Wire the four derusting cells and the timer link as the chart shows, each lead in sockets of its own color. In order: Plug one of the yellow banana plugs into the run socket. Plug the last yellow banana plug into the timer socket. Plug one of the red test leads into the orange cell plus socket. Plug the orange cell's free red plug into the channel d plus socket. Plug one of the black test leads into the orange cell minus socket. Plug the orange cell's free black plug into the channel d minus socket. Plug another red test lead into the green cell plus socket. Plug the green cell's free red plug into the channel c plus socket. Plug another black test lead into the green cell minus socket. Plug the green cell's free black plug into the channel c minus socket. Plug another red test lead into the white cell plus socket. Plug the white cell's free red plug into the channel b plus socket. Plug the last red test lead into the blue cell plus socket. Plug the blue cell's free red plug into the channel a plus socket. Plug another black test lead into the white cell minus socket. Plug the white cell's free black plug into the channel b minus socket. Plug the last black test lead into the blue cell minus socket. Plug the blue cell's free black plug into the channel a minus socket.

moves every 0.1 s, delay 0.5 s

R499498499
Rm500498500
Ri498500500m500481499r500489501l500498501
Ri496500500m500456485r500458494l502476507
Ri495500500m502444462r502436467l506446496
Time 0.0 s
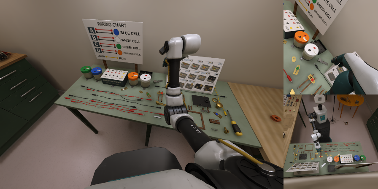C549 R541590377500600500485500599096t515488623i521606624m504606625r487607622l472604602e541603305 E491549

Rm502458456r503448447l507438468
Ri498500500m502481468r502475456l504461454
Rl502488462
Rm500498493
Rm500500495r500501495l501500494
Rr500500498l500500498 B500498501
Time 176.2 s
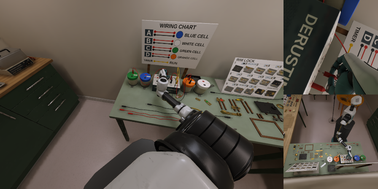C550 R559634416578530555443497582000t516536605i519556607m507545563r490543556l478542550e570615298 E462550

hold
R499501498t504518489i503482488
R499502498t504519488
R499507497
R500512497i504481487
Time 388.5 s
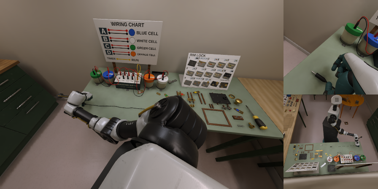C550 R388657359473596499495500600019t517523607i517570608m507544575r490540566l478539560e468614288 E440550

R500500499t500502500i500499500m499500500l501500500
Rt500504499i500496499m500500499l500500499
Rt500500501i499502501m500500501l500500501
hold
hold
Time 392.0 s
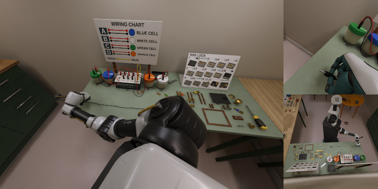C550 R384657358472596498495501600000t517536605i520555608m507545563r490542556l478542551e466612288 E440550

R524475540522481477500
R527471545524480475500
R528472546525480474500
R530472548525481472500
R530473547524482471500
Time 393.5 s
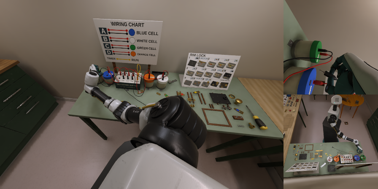C550 R417622412534550580413485547000t517536605i519555608m507545563r490543556l478542551e479612310 E440550

hold
hold
hold
hold
hold
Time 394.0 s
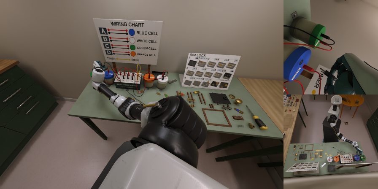C550 R424616422535528590407500536000t519536605i519555607m507545563r490543556l478542551e484611315 E440550

hold
R500497498
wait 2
R501506498505498496500
R501515499511496492500
R502523499514495490500t501515493
R501522499514494490500
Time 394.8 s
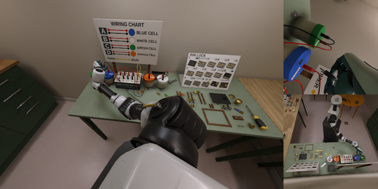C550 R424616422535528590407500536000t519536605i519555607m507545563r490543556l478542551e485611315 E440550

R500521498509495493500
R500520498
R500513498
R500509499
R500504499
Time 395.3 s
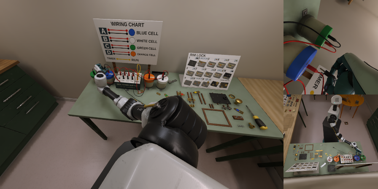C550 R424621422532513594405504532000t519536606i519555608m507545563r490543556l478542551e487613315 E440550

hold
R501498498
hold
hold
R501500498
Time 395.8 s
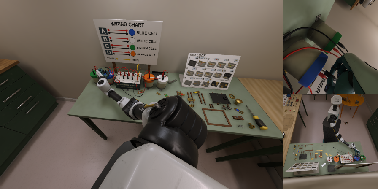C550 R423629422530506595405507529000t518536606i519555608m507545563r490543556l478542551e490613316 E440550

R501502498
R501506498
R501508498
R502507498500500500500
hold
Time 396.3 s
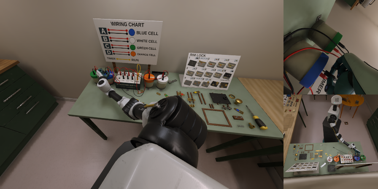C550 R424629422530506595405507529000t518536606i519555608m507545563r490543556l478542551e490613316 E440550

hold
R501502498
hold
Rt501507497i502491495
R501503498t501500500i500499500
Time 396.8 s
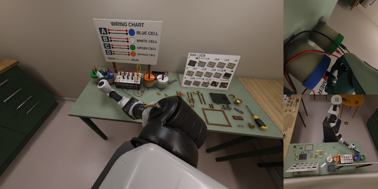C550 R424632422530506595405506529000t518536606i519555608m507545563r490543556l478542551e489613317 E440550

R501502498t500498500i500502500
R501500498t500496501i499504499
R500497498
R500494498t500498500
R500490498498500502500t500501499i500502500m500499503r500498502l500499502
R501484498493501505500m500499506r500499504l500499503
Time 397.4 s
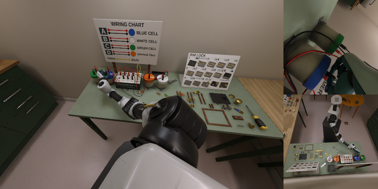C550 R423632422530506595405506529000t518535606i519556608m507545563r490543556l478542551e489613317 E440550

R500479498488500508500t500501500r500498507l501498506
R500478499486500510500m500500506l500499504
R500482499488500508500m500500506r500500504
Rr500500502l500500502
R500496498497500501500i500501500r500500502
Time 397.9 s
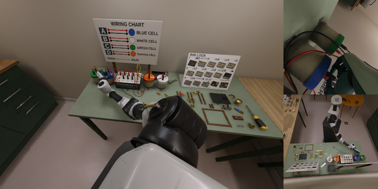C550 R424632422530507595405507529006t518531606i518560607m507545563r490543556l478542551e490613316 E440550

Rm500500501
Rr500500502l501500502
Rr500499501
Rt500505500i500496500m500500501r500499501
hold
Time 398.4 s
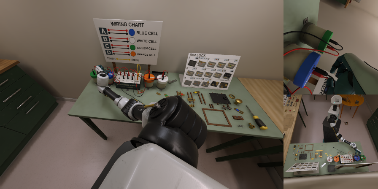C550 R423625422528527592404500529005t518532606i518561607m507544573r490541563l478540556e488614315 E440550

Ri500496500
Ri501495500
hold
Rt500501500i501495500
Rt500496500i500495500
hold
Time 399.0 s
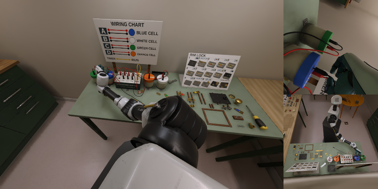C550 R423625422528528592404500529001t518536606i518559608m507543574r490540566l479540559e488614315 E440550

R500499498i500496499
R501504498t500499500i500498499
R501510498t501511495i502491494m500500498r500500499l500500499
R502516497t503522487i505483486m500500497r500500497l500500497
R502518497t504529480i506476478m500500497
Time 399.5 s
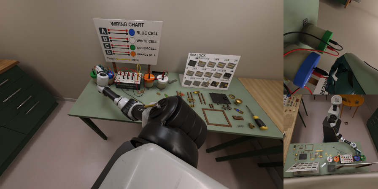C550 R423625422528528592404500529000t518537606i519553608m507543574r490540566l479540559e488614315 E440550

R503518496m500500497r500500497
R502513497t505527479i506475477m500500497r500500497l501501498
R501504497t506526479m500500497l501501498
R500495499i507474475m500500497r500500497l501501498
R500493499t506526478m500500497r500500497l500500498
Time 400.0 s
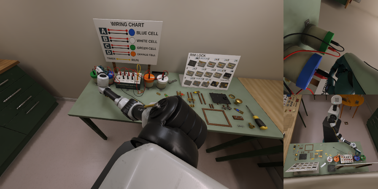C550 R423627422527527592404500529000t517536606i519550607m507544573r490540565l479540558e488614315 E440550

Rm500500497l500500498
Rt505525480i506475477m500500497r500501497l500500498
Rt505522484i506478481m500500497l500501498
Rt504518487i505481485m500500497r500501497l500501498
Rt503517488i504482486r500501498
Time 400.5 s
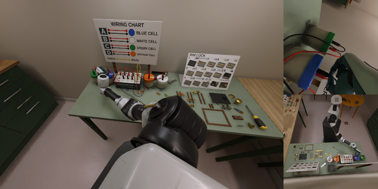C550 R423628422528528592404500529000t517539606i519551608m507544568r490540561l479541555e488614316 E440550

Rt504520485i505479483m500501498l500501499
Rt505523483i506478480r499502500
Rt505525481i506476478m500501500
Rt506527478i507474475
hold
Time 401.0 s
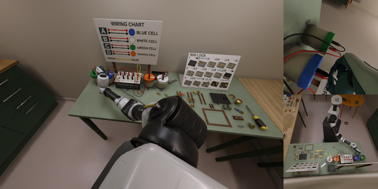C550 R423628421528528592404501529000t517539606i519550608m507544564r490541557l478541551e489614314 E440550

hold
R500496498t505525480i506477478m500500501l500499501
R500497498t503512492i502492491m499499505r500500503l501498502
Rt500489499i498514499m499499508r500498508l501499504
R500496498t500481501i497524500m499499510r500498506l501498508
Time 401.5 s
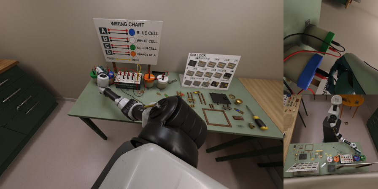C550 R424627421528528592404500529000t517539606i519550608m507545562r490543556l478542550e489614314 E440550

R499495496t498478502i496526501
R498498492t499485503i498515501m500499504r500500502
R496496486t500495500i500504500m500500502r500500502
R495493480i500499500r500500502
R494490473499500501500r500500502
R493487467497500501500t500501499
R493481461494500502500
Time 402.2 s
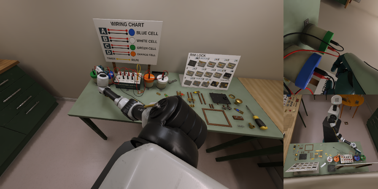C550 R423626422528527592404500529019t516523607i517571608m506543573r490541563l479540558e488614315 E440550

R496476460491501502500
R507481464485501504500
R521491470478500504500
R535504472473497501500
R544511472470493495500
